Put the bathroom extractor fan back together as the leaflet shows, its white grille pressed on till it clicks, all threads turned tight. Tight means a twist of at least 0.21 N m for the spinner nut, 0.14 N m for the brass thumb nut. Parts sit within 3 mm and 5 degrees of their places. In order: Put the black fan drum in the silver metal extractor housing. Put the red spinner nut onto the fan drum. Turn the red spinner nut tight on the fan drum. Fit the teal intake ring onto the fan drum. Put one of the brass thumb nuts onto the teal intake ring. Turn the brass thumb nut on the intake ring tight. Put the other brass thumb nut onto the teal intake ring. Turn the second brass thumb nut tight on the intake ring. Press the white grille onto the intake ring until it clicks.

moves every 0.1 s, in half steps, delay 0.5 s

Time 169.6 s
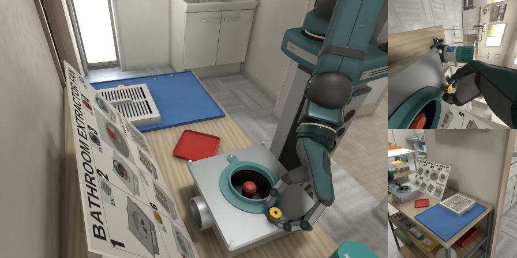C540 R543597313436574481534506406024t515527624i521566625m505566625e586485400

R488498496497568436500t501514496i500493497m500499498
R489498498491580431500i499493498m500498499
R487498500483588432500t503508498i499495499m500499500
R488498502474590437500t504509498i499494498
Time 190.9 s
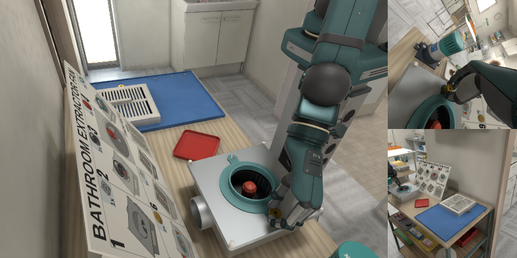C540 R542598313473596501490498401014t513532624i521562625m504560624e583486400

R495504510452580447500
R497504510454568452500
R498502507471540472500
R499502503489514491500t506514496
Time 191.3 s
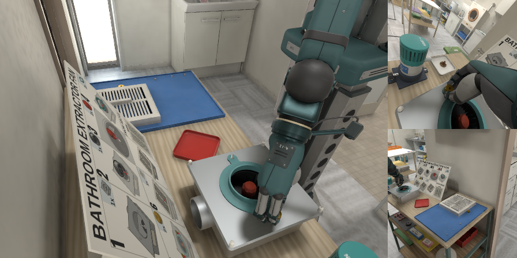C540 R542598313517597483428500431013t513532624i521562625m504560624e581486401

hold
hold
R500500500504496501500t505511497i500496499
R501500497508492506500t502504499i500499500m500499500
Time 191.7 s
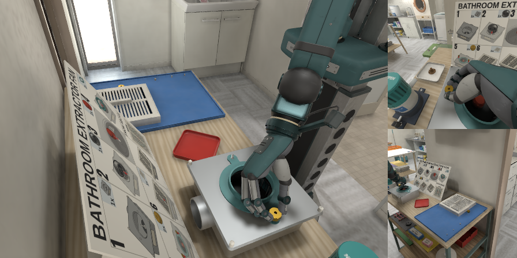C540 R541598314529575440405517476015t512531625i521561625m505563625e579486402

R501498496516478516500t500499500i500501500m500501500
R502498493528462526500t500497500i500503500m500504500
R502496489538440542500t499495500i500505500m500506500
R504496488544422553500i500504500m500502500
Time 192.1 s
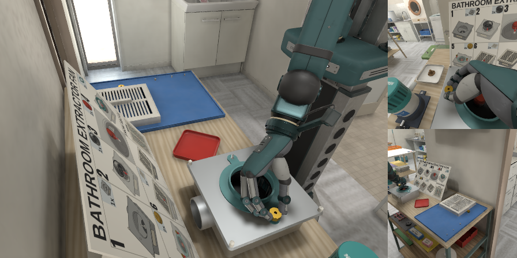C540 R541598314528573438404517477016t513531625i521561625m505563625e579486402

R507496489542414555500t500497500i500502500m500501500
R509498490539412556500t502499499i500501500
R513498494532410561500
R513500495524410564500t502501500m499501501
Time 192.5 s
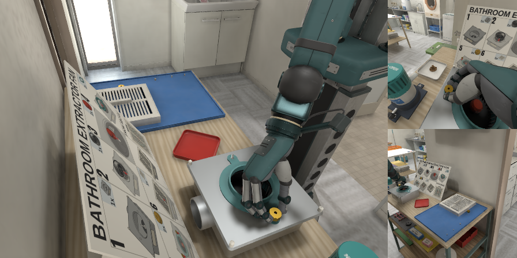C540 R541598314527586457410508458021t513528625i521563625m505565625e579486402

R515500499515412569500i500501500
R516502503508416573500
R513502506503430569500
R508502506499448558500
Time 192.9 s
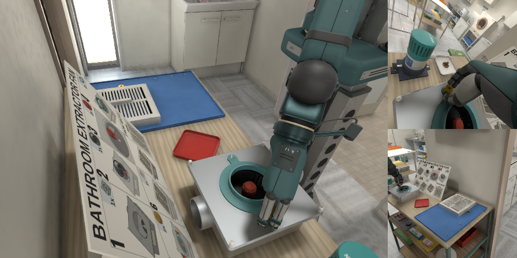C540 R541598313500600497454498411026t514525624i521567625m505567625e581487400

R503502503498472532500
R501502502499492511500
hold
hold
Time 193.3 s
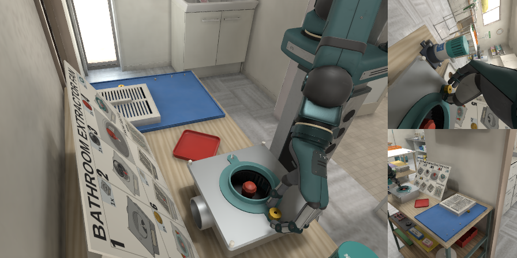C540 R543598313450586492518501402027t515526625i521568625m504568626e584486400

Rt500506500i500495500m500494500
R500500500501502497500i500491500
R500500500501504496500t500505500i500496500m500494500
R497498499501506491500t500500499i500495500m500495500
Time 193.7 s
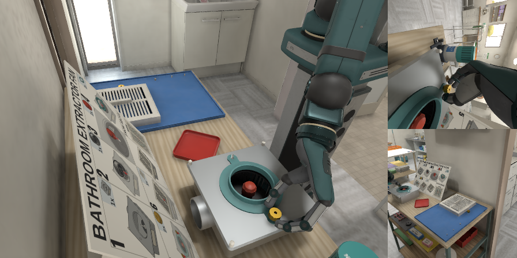C540 R543597313436574481534506406026t515526625i521568625m504568626e586485399

R497498499502516480500t500506498i500498499m500499499
R495498498502528468500t501511497i500495498m500499498
R490498495499548449500t502515496i500493497m500498498
R490498495497568436500
R488498496491580431500i499492498
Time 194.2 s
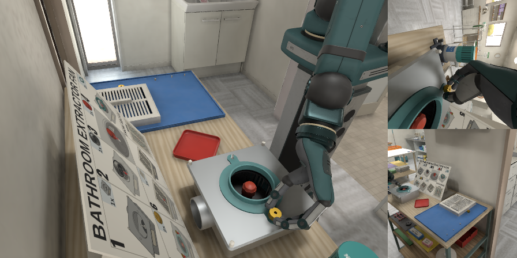C540 R543598313437575482533505406018t515529625i521562626m504562626e585485399

R487500498483588432500
R486500503474590437500t504512497
R487502506466590440500
R491502510461590442500
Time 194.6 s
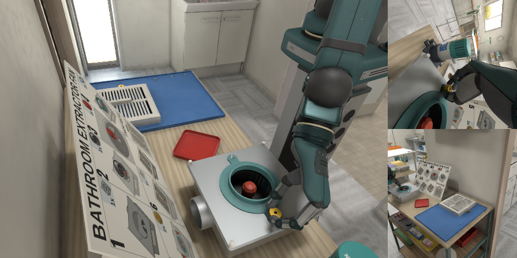C540 R542598313455589495512500401014t514531624i521562625m504560624e584486400

R491502511455588444500
R494504513452580447500
R496504512454568452500
R499502509472540469500
